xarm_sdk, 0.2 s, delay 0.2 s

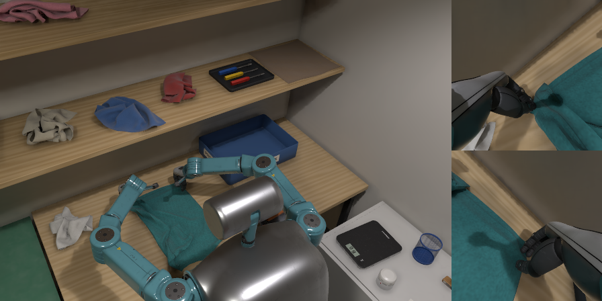R 700 -80 15, 1 0 -100, 100 0 1, 17, tips 16 32 124, 21 63 125, 4 64 125. L 704 157 34, 0 0 -100, -99 -15 0, 0, tips 12 -47 123, 21 -45 124, 2 -50 127. Base. Camera -444 472 1311, 63 -43 -65, -53 -84 4
right.set_servo_cartesian([700.1, -79.6, 15.4, 179.7, 0.0, 90.1])
right.set_gripper_position(151)
right.move_thumb(15.5, 31.6, 123.6)
right.move_index(20.9, 62.9, 124.9)
right.move_middle(4.2, 64.4, 124.9)
left.set_servo_cartesian([704.1, 157.2, 33.9, -179.8, 0.1, -81.6])
left.set_gripper_position(0)
left.move_thumb(12.3, -47.5, 122.6)
left.move_index(21.2, -44.7, 123.7)
left.move_middle(1.8, -50.0, 126.7)
base.move(0.0, 0.0, 0.0)

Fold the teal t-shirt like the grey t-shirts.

right.set_servo_cartesian([699.4, -80.3, 11.8, 179.9, 0.1, 90.0])
right.set_gripper_position(173)
right.move_thumb(15.6, 30.1, 123.6)
right.move_index(20.9, 63.8, 125.2)
right.move_middle(4.2, 63.4, 124.9)
left.set_servo_cartesian([703.7, 167.5, 33.0, -179.8, 0.1, -81.6])
left.move_thumb(19.8, -76.7, 106.1)
left.move_index(17.8, -25.3, 113.0)
left.move_middle(5.2, -36.4, 118.6)
